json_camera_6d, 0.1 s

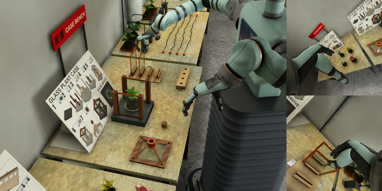R -10 -255 1719, -6 78 62, -97 -20 16, 16, tips 13 25 105, 18 53 106, 3 54 105. L 167 38 856, 2 79 61, 100 -7 5, 81, tips 13 10 103, 18 -89 104, 3 -89 105. Base. Camera 1007, -2 -79 -61
{"right": {"position": [-0.010, -0.255, 1.719], "rotation": [-0.251, 0.593, -0.765, -0.966, -0.200, 0.162], "gripper": 0.016, "thumb": [0.013, 0.025, 0.105], "index": [0.018, 0.053, 0.106], "middle": [0.003, 0.054, 0.105]}, "left": {"position": [0.167, 0.038, 0.856], "rotation": [-0.080, -0.607, 0.790, 0.997, -0.067, 0.049], "gripper": 0.081, "thumb": [0.013, 0.010, 0.103], "index": [0.018, -0.089, 0.104], "middle": [0.003, -0.089, 0.105]}, "base": [0.000, 0.000, 0.000]}

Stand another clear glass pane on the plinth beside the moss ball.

{"right": {"position": [-0.009, -0.245, 1.727], "rotation": [-0.251, 0.590, -0.767, -0.966, -0.198, 0.164], "gripper": 0.016, "thumb": [0.013, 0.025, 0.105], "index": [0.018, 0.054, 0.106], "middle": [0.003, 0.054, 0.105]}, "left": {"position": [0.167, 0.038, 0.855], "rotation": [-0.080, -0.608, 0.790, 0.996, -0.068, 0.049], "gripper": 0.081, "thumb": [0.013, 0.010, 0.103], "index": [0.018, -0.089, 0.104], "middle": [0.003, -0.089, 0.105]}, "base": [0.000, 0.000, 0.000]}
